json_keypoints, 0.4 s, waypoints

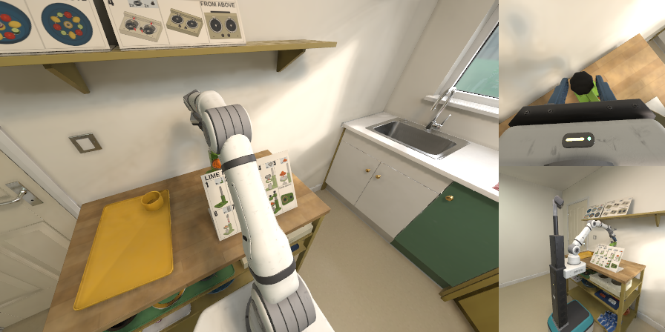R 815 -72 316, 50 -28 -82, -48 -87 0, 53. Base. Camera -1 111 726, 69 -35 -63, -46 -89 0
{"arm": {"points": [754.8, -38.5, 413.9, 832.6, -39.9, 315.6, 797.5, -103.3, 315.5]}, "base": [0.0, 0.0, 0.000]}

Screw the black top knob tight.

{"arm": {"points": [747.1, -77.5, 414.4, 813.3, -35.6, 316.5, 818.7, -107.9, 316.1]}, "base": [-0.1, 0.0, 0.000]}
